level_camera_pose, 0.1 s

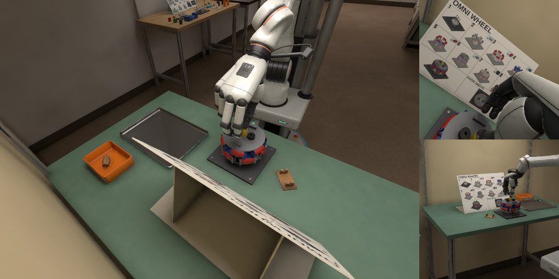R 71 401 449, -7 100 -7, -62 -10 -78, 31, tips 21 40 176, 34 93 178, 8 93 178, -14 57 93, -30 55 85. Camera 555, -4 71 71, 100 5 0
R518600362493600493438490422031t500500500i500500500m500500500r500500500l500500500

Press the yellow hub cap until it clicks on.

R518602362493599492438490422032t500500501i500500501r500499501
